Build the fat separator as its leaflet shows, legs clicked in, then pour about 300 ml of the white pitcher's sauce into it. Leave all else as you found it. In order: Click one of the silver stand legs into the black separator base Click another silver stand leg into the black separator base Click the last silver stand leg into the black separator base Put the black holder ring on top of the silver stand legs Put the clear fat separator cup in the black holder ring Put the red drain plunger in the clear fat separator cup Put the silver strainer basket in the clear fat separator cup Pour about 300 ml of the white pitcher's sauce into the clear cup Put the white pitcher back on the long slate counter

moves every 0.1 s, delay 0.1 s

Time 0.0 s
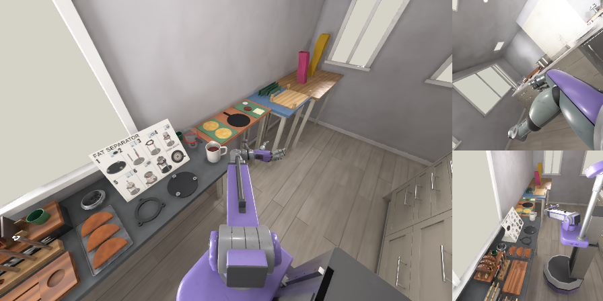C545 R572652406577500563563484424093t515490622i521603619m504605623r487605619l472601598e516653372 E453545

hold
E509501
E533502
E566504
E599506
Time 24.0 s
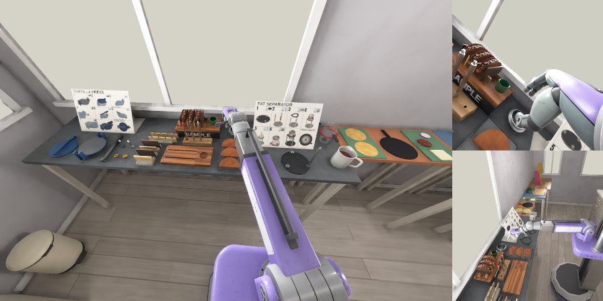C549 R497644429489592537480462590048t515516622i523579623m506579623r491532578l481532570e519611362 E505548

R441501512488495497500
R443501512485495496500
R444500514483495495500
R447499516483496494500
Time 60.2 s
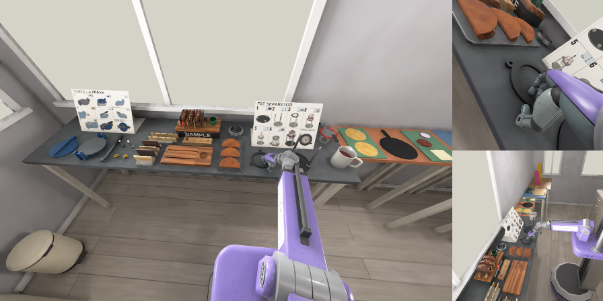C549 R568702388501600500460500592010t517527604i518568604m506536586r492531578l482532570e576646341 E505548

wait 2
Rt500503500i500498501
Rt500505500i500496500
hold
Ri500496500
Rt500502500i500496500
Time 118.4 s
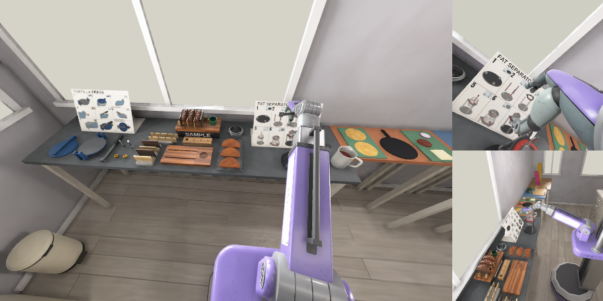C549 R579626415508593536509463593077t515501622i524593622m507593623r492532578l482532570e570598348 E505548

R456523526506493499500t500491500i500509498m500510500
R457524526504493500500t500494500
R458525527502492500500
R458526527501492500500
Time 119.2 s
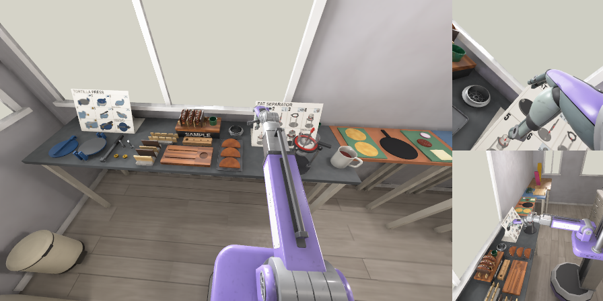C549 R544647437502590543490457590093t515490622i524604619m507605623r492532578l482532570e549616368 E505548

R467532533492493500500
R469533535489493500500
R474533537487494500500
R477535538485495500500
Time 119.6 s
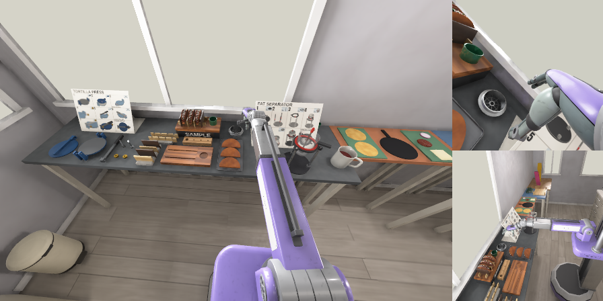C549 R531660451499595532481468593093t515490622i524604619m507605623r492532578l482532570e541622387 E505548

R481537538483495499500
R484535535482496499500
R486530527484497499500
R488523518488498499500
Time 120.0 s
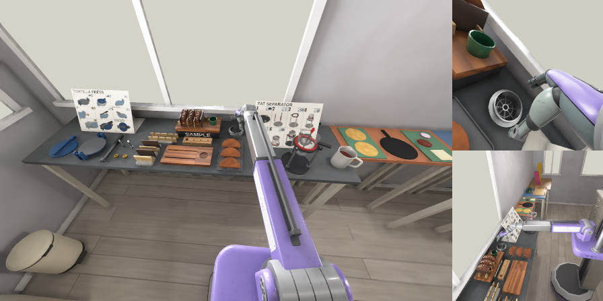C549 R523675465499600508475492596093t515490622i524604619m507605623r492532578l482532570e535628412 E505548

R494511508494499499500
hold
R501499499
hold
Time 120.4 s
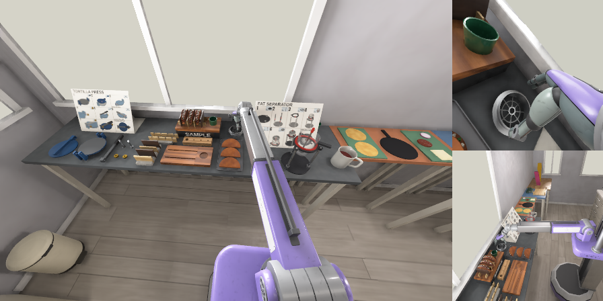C549 R520680468500600500474500596093t515490622i524604619m507605623r492532578l482532570e534629416 E505548

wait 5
R501498499
hold
hold
hold
R502508498500499500500
R502518498
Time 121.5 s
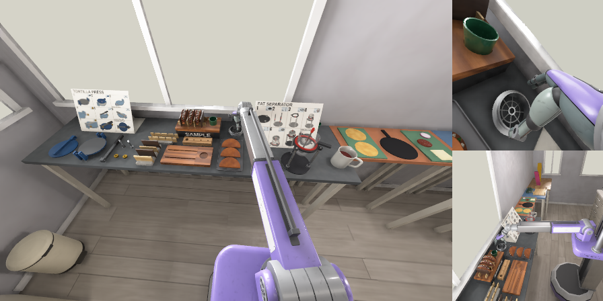C549 R520681468500600500473500596093t515490622i524604619m507605623r492532578l482532570e534630417 E505548

R502523498
R501522498
R501517498
R501513498
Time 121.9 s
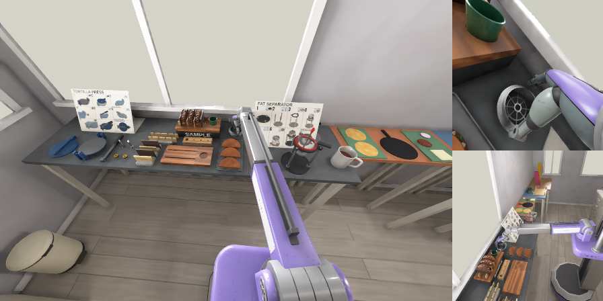C549 R520690467500600500473500596093t515490622i524604619m507605623r492532578l482532570e534638416 E505548

R501507499
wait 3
Rt500504500i500497501m500496500
Rt500505500i500496502m500495500
hold
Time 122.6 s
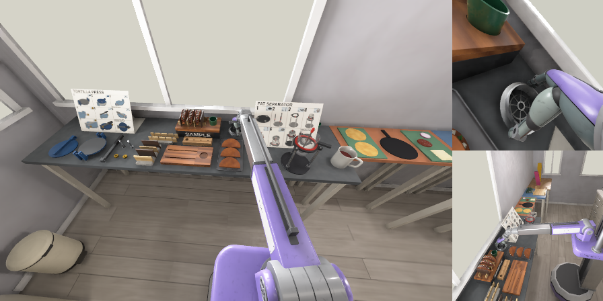C549 R520692467500600500473500596093t515491622i524602619m507604623r492532578l482532570e534640416 E505548

Rt500504500i500497501m500495500
Rt500505500i500496501m500495500
Ri500496501m500495500
Rt500505500i500501500m500495500
Rt500503500i500501500m500499500
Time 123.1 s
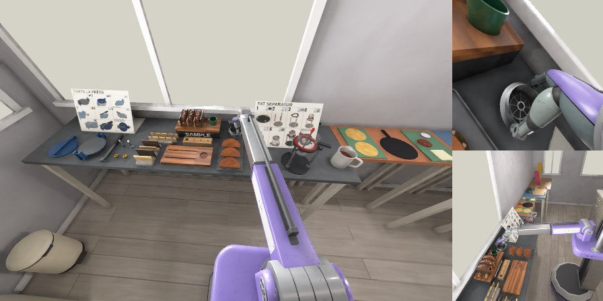C549 R520692467500600500473500596087t515497622i524599621m507599623r492531578l482532570e534640416 E505548

Rt500507501i500498501m500496501r500499498l501500499
Rt500512501i499495501m500493500r500499496l501499496
Rt500513501i499495501l502499496
Rt500514501i499495501m500492500r500499496l502499496
Rr500499496l502500496
Rr500499496l501499496
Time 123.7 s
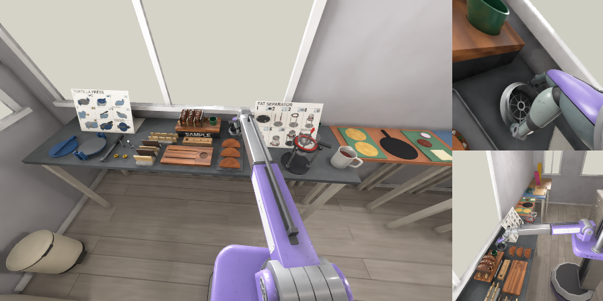C549 R520692467500600500473500596086t515497622i524598621m506599623r492530573l483531565e534640417 E505548

Rr500499496l501499496
R501497499t501513501r500499496l500499496
R501491498
R501482497t500512501i500496501m500493501r500499496l500500498
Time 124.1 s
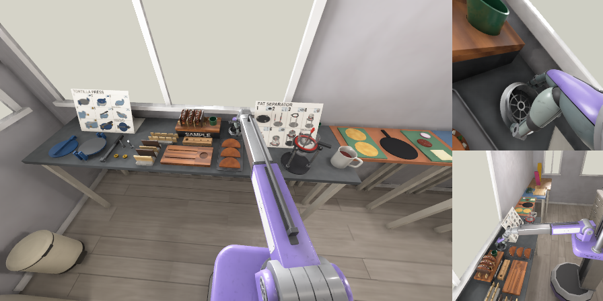C549 R520691467500600500473500596086t515497622i524598621m506599623r492529569l483530560e534639416 E505548

R502470492500501500500r500499496l500501498
R503460486500502500500t500511501m500494501r500500496
R505454477500503501500r500500496l500501499
R509452470500504501500i499497501
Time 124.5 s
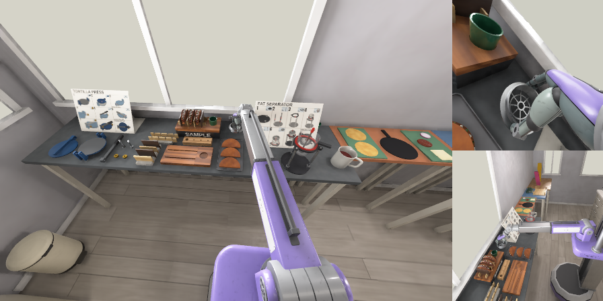C549 R521677462500600500475500597086t515497622i524598621m507599623r492529565l483531557e535627411 E505548

R515453465500505500500r500500497
R519455463499505500500
R524458462499506500500
R528459463499506500500
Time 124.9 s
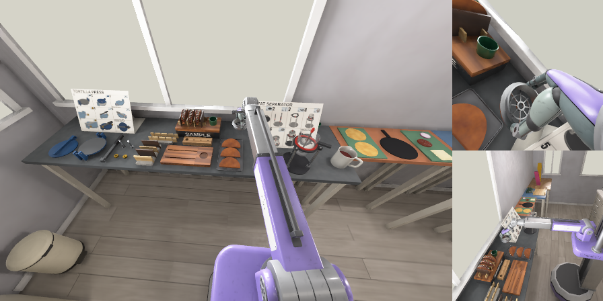C549 R528659448500600500483500598086t515497622i524598621m506599623r492528564l483531557e539611396 E505548

R532460464500506500500
R535462466500507500500
R538464467499507500500
R540465469499507499500
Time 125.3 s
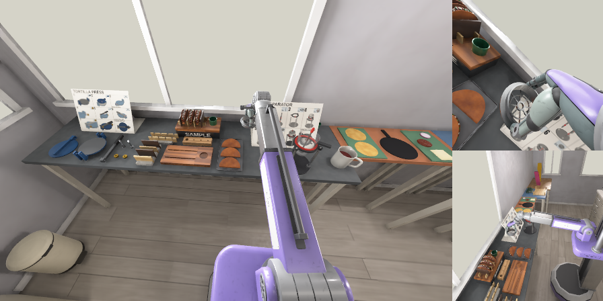C549 R542644435499600500492500600086t515497622i524598621m506599623r492528564l483531557e549599382 E505548

R542466471499507499500
R544467472500507500500
R546469474500507500500
R548471474499507500500
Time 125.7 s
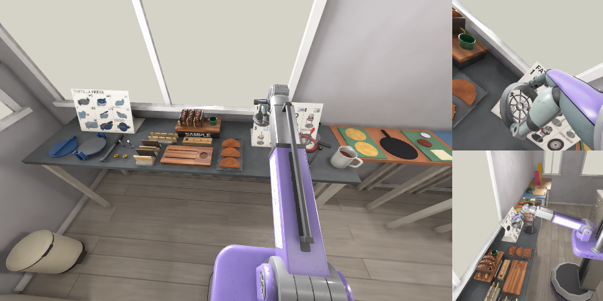C549 R559631424499600501502499600086t515497622i524598621m506599623r492528564l483531557e561588372 E505548

R548473475499507500500
R550473476499507499500
R551475476500506499500
R551478476500506500500
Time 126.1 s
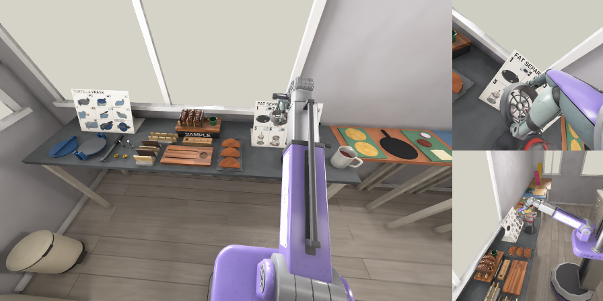C549 R579621415500600500511500599086t515497622i524598621m506599623r492528564l483531557e575580363 E505548

R552481475500505500500
R552484474499505499500
R552490471499505499500
R548497470500505500500
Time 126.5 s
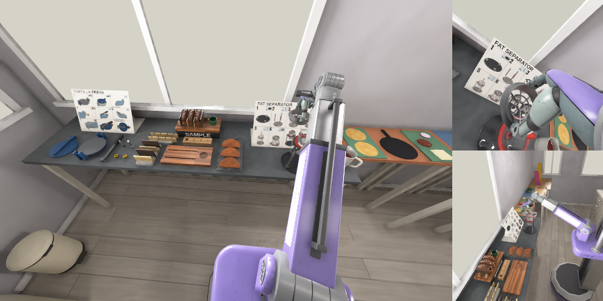C549 R600615405500600500518500598086t515497622i524598621m506599623r492528564l483531557e591575355 E505548

R538503474
R527505480500502499500
R514504488499501499500
R506502495
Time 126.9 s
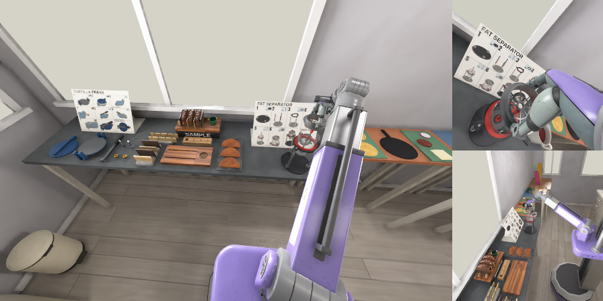C549 R610613398500600500523500597086t515497622i524598621m506599623r492528564l483531557e597573349 E505548

hold
R500499500
hold
hold
hold
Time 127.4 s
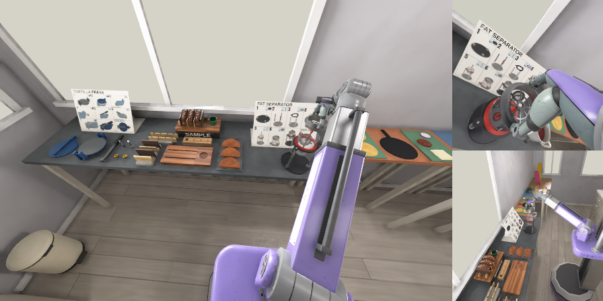C549 R612617396500600500521500598086t515497622i524598621m506599623r492528564l483531557e600576348 E505548

R499500499
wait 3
Rt499510501i501497501
hold
hold
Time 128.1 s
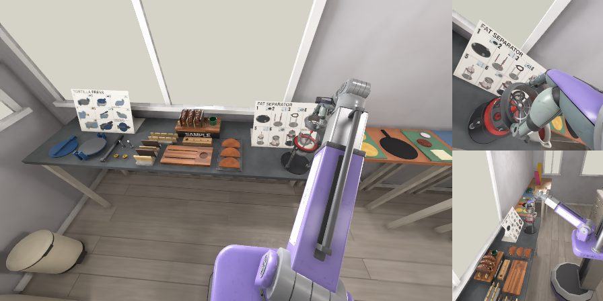C549 R612617396500600500521500598086t514497622i524598621m506599623r492528564l483531557e600577348 E505548

R500504499500500499500
R500509499
R500511499500500499500
R500511500t501510501i499497501
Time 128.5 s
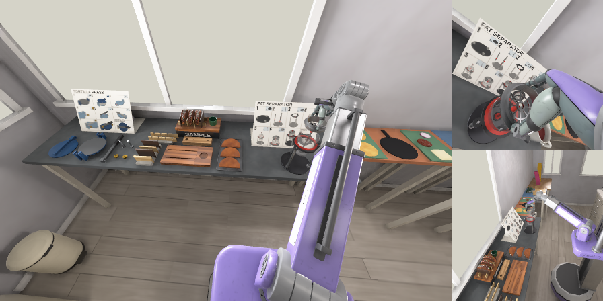C549 R612620396501600500521500598086t514497622i525598621m507598623r492528564l483531557e599579348 E505548

R500514500
R500518499
R500522499
R500523499
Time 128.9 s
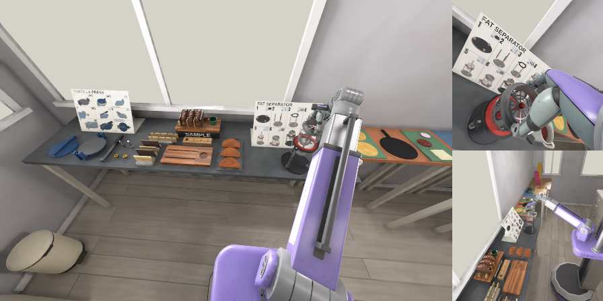C549 R612626396501600500521500598086t514497622i524598621m506598623r492528564l483531557e599586347 E505548

R500521499
R500517499
R500514499t502510501
R500511499
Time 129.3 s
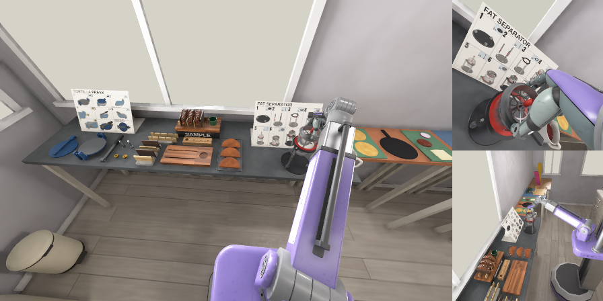C549 R612635396501600500521500598086t514497622i524598621m506598623r492528564l483531557e599592347 E505548

R500507499
hold
hold
hold
